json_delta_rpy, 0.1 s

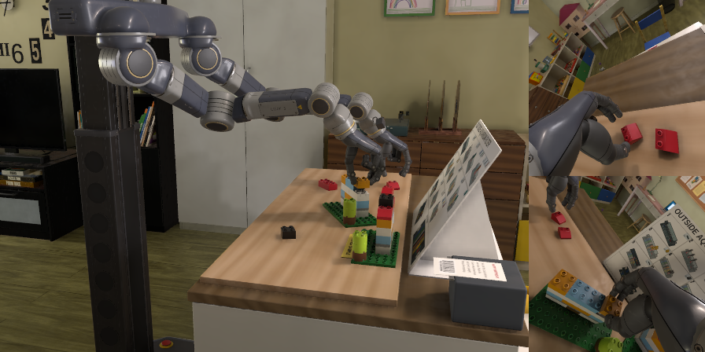R 591 41 120, -1 1 -100, 90 45 -1, 27, tips 15 24 124, 24 66 126, 6 66 126, -10 42 56, -22 41 51. L 655 360 67, -1 0 -100, -90 -43 1, 43, tips 15 -18 124, 24 -76 126, 6 -76 126, -9 -40 66, -21 -39 60. Base. Camera 716 -1287 456, -27 93 -24, 96 28 -1

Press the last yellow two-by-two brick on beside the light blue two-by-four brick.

{"right": {"position": {"x": 0.0, "y": 0.2, "z": -3.7}, "grip": 0.13}}
